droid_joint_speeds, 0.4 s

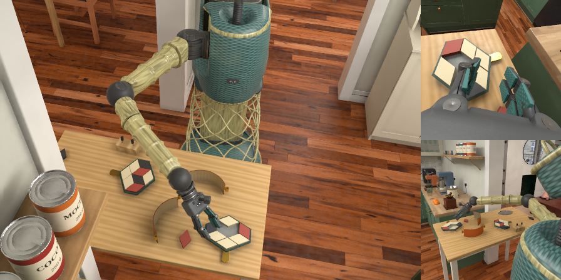R joints 97 36 78 76 107 39 -13, 1014 -108 967, 49 52 -70, 73 -68 0, 52. Torso joints 584. Camera 1868 -182 2456, -66 4 -75, -1 100 5

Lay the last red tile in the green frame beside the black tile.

[0.26, 0.10, -0.40, 0.19, -0.59, -0.18, 1.11, 0.54, 0.000]
